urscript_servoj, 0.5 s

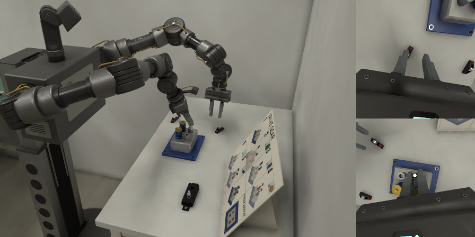R joints 110 -14 -102 82 -69 -4 -14, 550 137 145, 42 17 -89, 37 -93 0, 10. L joints 113 29 -131 73 -59 36 -140, 624 310 101, -3 -20 -98, -99 11 1, 32. Torso joints 722. Base. Camera 848 -981 830, -26 83 -50, 95 30 0
servoj([1.9199, -0.2428, -1.7834, 1.4251, -1.2029, -0.0716, -0.2488]) # right
rq_move(231) # right
servoj([1.9649, 0.5106, -2.2829, 1.2753, -1.0364, 0.6318, -2.4420]) # left
rq_move(181) # left
set_torso([0.722])
set_base([0.000, 0.000, 0.0000])

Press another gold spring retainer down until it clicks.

servoj([1.9129, -0.3707, -1.8099, 1.3067, -1.1706, -0.0519, -0.2436]) # right
rq_move(255) # right
servoj([1.8856, 0.4047, -2.4467, 1.0623, -0.9458, 0.7686, -2.8064]) # left
